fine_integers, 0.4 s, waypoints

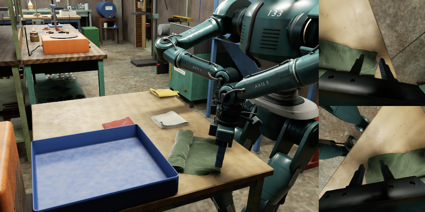R 271 41 48, -1 0 -100, 64 77 -1, 44. L 382 171 49, 7 -5 -100, 66 75 1, 44. Base. Camera 891 757 518, -43 -83 -37, -89 45 2
27131,4073,4756,-10727,-29414,38,4391,38154,17092,4925,10886,28610,-297,4369,0,0,0

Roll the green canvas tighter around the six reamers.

26005,4646,4462,-10771,-29521,47,4391,38396,17481,4736,11169,29275,167,4369,2,-2,1
